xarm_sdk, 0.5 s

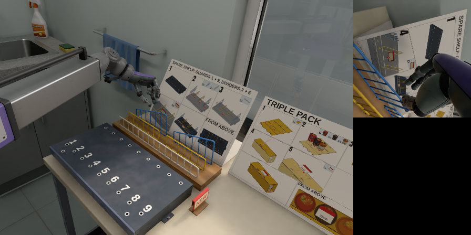R 824 373 995, 15 -63 -76, 97 23 0, 16, tips 15 32 122, 24 63 123, 6 63 122, -9 31 79, -18 32 70. Base. Camera 376 -385 1474, 51 68 -53, 82 -56 8
arm.set_servo_cartesian([823.5, 373.0, 994.7, 180.0, 40.4, 103.3])
arm.set_gripper_position(149)
arm.move_thumb(14.8, 31.8, 122.2)
arm.move_index(23.6, 63.1, 122.8)
arm.move_middle(6.4, 63.1, 122.4)
arm.move_ring(-9.0, 31.4, 78.7)
arm.move_little(-18.2, 32.2, 70.4)
base.move(0.0, 0.0, 0.0)

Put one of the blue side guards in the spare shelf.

arm.set_servo_cartesian([823.7, 369.2, 970.7, 180.0, 40.4, 103.3])
arm.move_thumb(14.9, 32.0, 122.2)
arm.move_index(24.3, 63.1, 122.9)
arm.move_middle(6.4, 63.2, 122.1)
arm.move_ring(-9.2, 31.0, 78.4)
arm.move_little(-18.1, 31.8, 70.5)
